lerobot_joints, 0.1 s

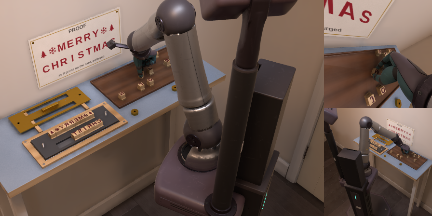R joints 9 18 -26 115 -40 25 73, 417 -294 27, -1 0 -100, 30 -95 0, 4, tips 15 32 124, 16 60 125, 6 44 71, -10 40 63, -21 39 57. Torso joints 567. Base. Camera -205 874 1013, 31 -68 -66, -90 -43 2
{"j1.pos": 9.2, "j2.pos": 18.4, "j3.pos": -25.8, "j4.pos": 114.8, "j5.pos": -39.5, "j6.pos": 24.7, "j7.pos": 73.4, "grip.pos": 5, "thumb_x.pos": 14.9, "thumb_y.pos": 32.2, "thumb_z.pos": 124.4, "index_x.pos": 15.5, "index_y.pos": 59.8, "index_z.pos": 125.5, "middle_x.pos": 6.4, "middle_y.pos": 43.5, "middle_z.pos": 70.9, "ring_x.pos": -9.9, "ring_y.pos": 40.0, "ring_z.pos": 62.9, "little_x.pos": -20.9, "little_y.pos": 39.0, "little_z.pos": 56.8, "t1.pos": 566.9, "forward.pos": 0.0, "left.pos": 0.0, "turn_left.pos": 0.0}

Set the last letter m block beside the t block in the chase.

{"j1.pos": 9.2, "j2.pos": 18.4, "j3.pos": -25.8, "j4.pos": 114.8, "j5.pos": -39.5, "j6.pos": 24.7, "j7.pos": 73.4, "grip.pos": 0, "thumb_x.pos": 16.1, "thumb_y.pos": 48.3, "thumb_z.pos": 119.3, "index_x.pos": 17.9, "index_y.pos": 43.2, "index_z.pos": 119.7, "middle_x.pos": 6.4, "middle_y.pos": 43.5, "middle_z.pos": 68.5, "ring_x.pos": -9.9, "ring_y.pos": 40.1, "ring_z.pos": 60.6, "little_x.pos": -20.3, "little_y.pos": 40.0, "little_z.pos": 54.3, "t1.pos": 566.9, "forward.pos": 0.0, "left.pos": 0.1, "turn_left.pos": 0.0}
